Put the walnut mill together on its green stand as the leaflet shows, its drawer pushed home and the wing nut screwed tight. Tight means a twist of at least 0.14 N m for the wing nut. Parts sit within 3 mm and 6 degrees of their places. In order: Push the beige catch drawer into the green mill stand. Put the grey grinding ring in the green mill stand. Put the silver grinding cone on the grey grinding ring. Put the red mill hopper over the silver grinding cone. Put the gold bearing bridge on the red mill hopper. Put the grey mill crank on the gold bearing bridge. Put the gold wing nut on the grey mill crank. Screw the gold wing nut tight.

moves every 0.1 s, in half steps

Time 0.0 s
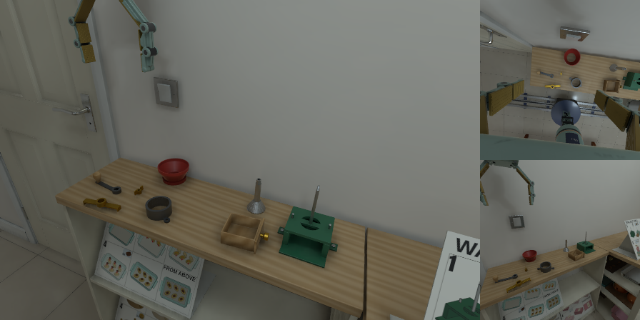C530 R425540427500600500593500463176e414413318

R500500500500500500460
R508506497500496500460
R520516491500490500460
R544532479500480500460
R567548466500468500460
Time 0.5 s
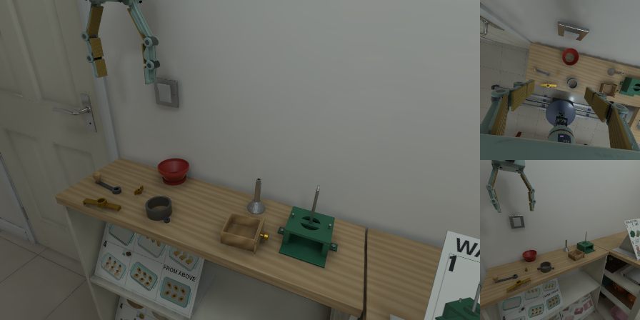C530 R432545424500600500597500474127e416413318

R585558458500460500460
R593564455500458500460
R595566454502456499460
R596568453501456497460
R596566453501456497467
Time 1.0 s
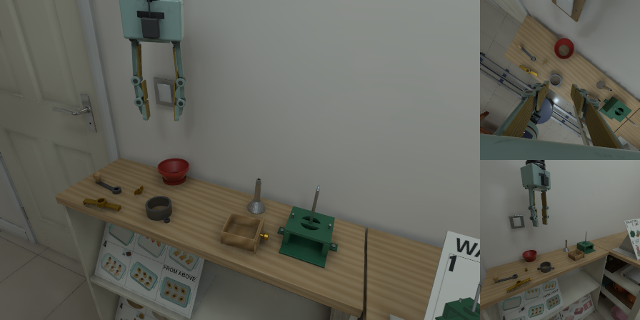C530 R457563412498600500599502515055e427414317

R595566454499456496500
R596566453499456496500
R595566454499456496500
R596568453499454496500
R595566454501456494500
